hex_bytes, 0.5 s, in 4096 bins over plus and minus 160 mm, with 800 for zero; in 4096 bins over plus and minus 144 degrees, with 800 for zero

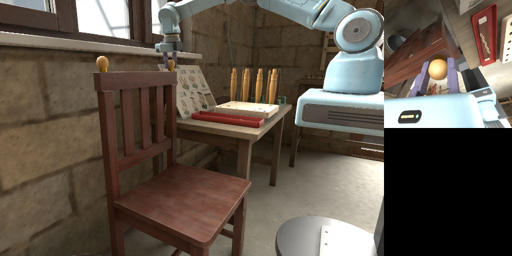R -79 -10 1033, 5 100 7, 71 -8 70, 33. Camera 892, 0 25 97, 100 -1 0

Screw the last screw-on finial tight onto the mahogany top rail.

75F7B27FC7FE7C8AC0A80
